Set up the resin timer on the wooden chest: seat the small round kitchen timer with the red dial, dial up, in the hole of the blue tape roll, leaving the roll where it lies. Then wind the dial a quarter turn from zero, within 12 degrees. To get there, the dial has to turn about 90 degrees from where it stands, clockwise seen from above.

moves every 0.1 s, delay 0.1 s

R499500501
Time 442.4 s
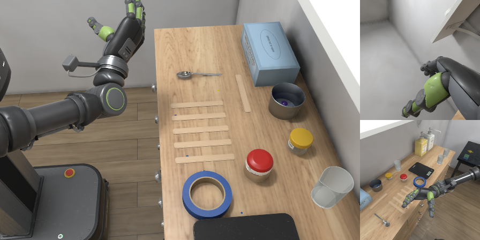C552 R463599403455490589584460538083t516498613i525600610m507602614r489602610l471598591e411587307

hold
Rr499492502l500498501
Rr498467499l501481506
Ri501500500r499446480l502457498
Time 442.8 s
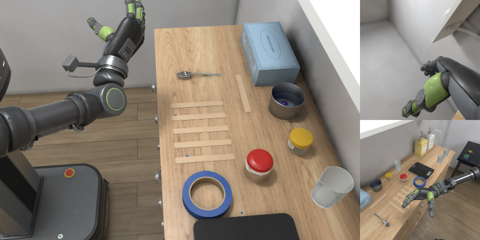C552 R463599403455490589584460538083t516498613i525600610m507602614r488600611l471597591e411587307

Rr500454457l503450477
Rr501477456l503466463
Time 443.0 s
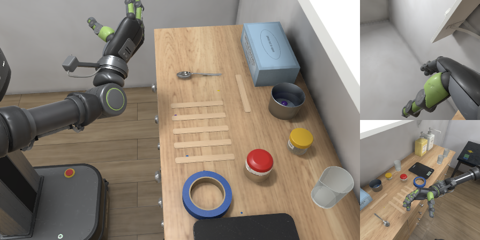C552 R463599403455490589584460538083t516498613i525600610m507602614r487569609l471578597e411587307

Rr501497471l501487469
hold
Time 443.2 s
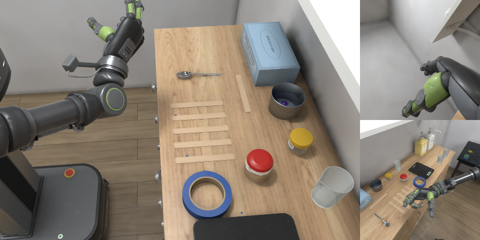C552 R463599403455490589584460538083t516498613i526600610m507602614r488545575l474545574e411587307

Rl500500495
R503500498499502501500
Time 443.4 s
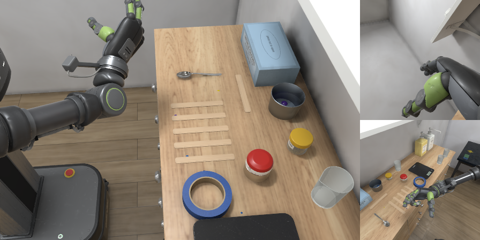C552 R463599403455490589584460538083t516498613i526600610m507602614r488546565l474544560e411587307

R508502492497504502500
R514506484495507503500
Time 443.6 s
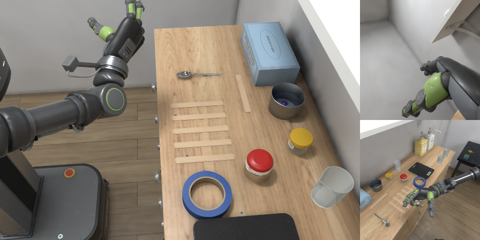C552 R463599403456490589584461537083t516498613i526600610m507602614r488546564l474544559e411587306

R521508476493511504500
R526511471491513505500
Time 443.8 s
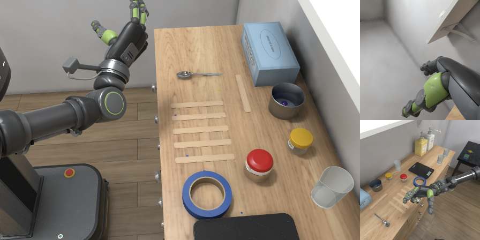C552 R466601400461493592587464534083t516498613i526600610m507602614r488546564l474544558e408587305

R528512469490514506500
R529513468490515506500
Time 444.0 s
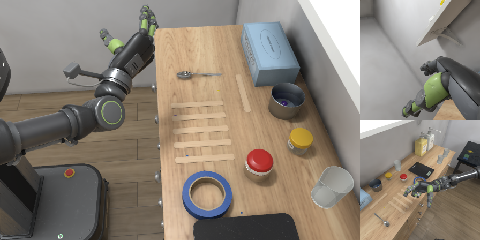C552 R472603393470497595591469528083t516498613i526600610m507602614r488546564l474544558e405588303

R528514469490515506500e489493499
R528515469490514506500
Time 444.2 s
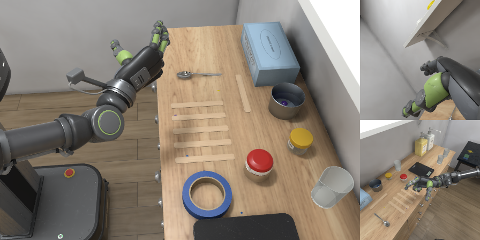C552 R479606386481503598595476519083t516498613i526600610m507602614r488546564l474544558e401588301

R529516469490514506500
R529517469490515506500
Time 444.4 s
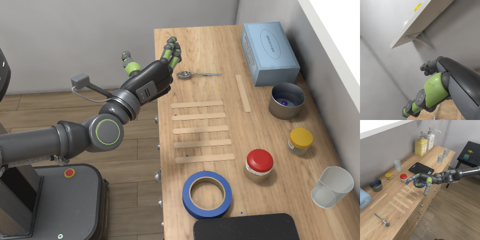C552 R485610379491510599598481510083t516498613i526600610m507602614r488546564l474544558e400585302

R529517470491515506500
R529518469490515507500
